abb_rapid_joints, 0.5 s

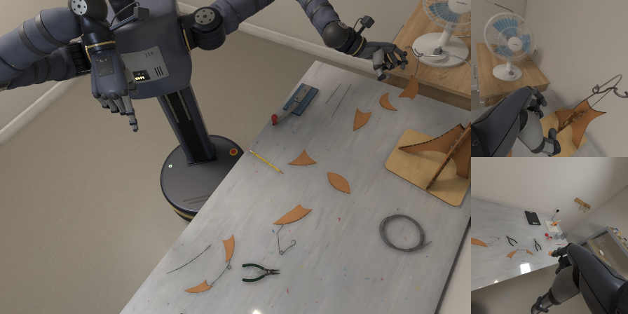R joints 126 14 -76 97 -90 103 -98, 441 23 1296, 0 0 -100, 100 0 0, 72, tips 15 -12 123, 15 105 124, 6 43 74, -10 40 66, -21 39 60. L joints 78 119 -84 111 34 -60 152, 345 747 1099, 76 33 -55, 44 -89 8, 30, tips 15 -16 107, 16 -79 108, 6 -44 75, -10 -40 66, -22 -39 59. Torso joints 703. Camera 980 249 1820, -55 -3 -84, 17 98 -14
T_ROB_R: MoveAbsJ [125.9,14.4,-76.5,96.6,-89.6,103.3,-97.9], vmax, fine, tool0;
T_ROB_R: g_MoveTo 71.7;
T_ROB_R: Set_thumb [15.1,-12.3,123.0];
T_ROB_R: Set_index [15.5,105.5,123.8];
T_ROB_R: Set_middle [5.9,43.4,74.0];
T_ROB_R: Set_ring [-10.1,40.1,66.4];
T_ROB_R: Set_little [-21.4,39.2,59.8];
T_ROB_L: MoveAbsJ [77.7,118.7,-83.6,111.0,34.1,-60.2,151.7], vmax, fine, tool0;
T_ROB_L: g_MoveTo 30.4;
T_ROB_L: Set_thumb [14.8,-15.8,107.5];
T_ROB_L: Set_index [15.8,-78.6,107.6];
T_ROB_L: Set_middle [5.8,-43.7,74.6];
T_ROB_L: Set_ring [-10.0,-40.2,65.6];
T_ROB_L: Set_little [-21.6,-39.2,59.1];
Set_torso [702.6];

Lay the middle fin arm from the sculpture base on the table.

T_ROB_R: MoveAbsJ [126.1,14.2,-76.4,96.0,-89.4,103.5,-98.2], vmax, fine, tool0;
T_ROB_R: g_MoveTo 71.6;
T_ROB_R: Set_thumb [14.9,-12.0,123.1];
T_ROB_R: Set_index [15.7,105.6,124.2];
T_ROB_R: Set_middle [5.9,43.3,73.8];
T_ROB_R: Set_ring [-10.1,40.3,66.3];
T_ROB_R: Set_little [-21.2,39.3,59.8];
T_ROB_L: MoveAbsJ [85.5,124.9,-95.1,104.2,26.1,-27.5,150.9], vmax, fine, tool0;
T_ROB_L: g_MoveTo 30.8;
T_ROB_L: Set_thumb [16.2,-15.3,106.9];
T_ROB_L: Set_index [15.9,-78.3,107.2];
T_ROB_L: Set_middle [5.8,-43.7,74.8];
T_ROB_L: Set_ring [-10.0,-40.6,65.9];
T_ROB_L: Set_little [-21.4,-39.4,59.1];
Set_torso [699.6];
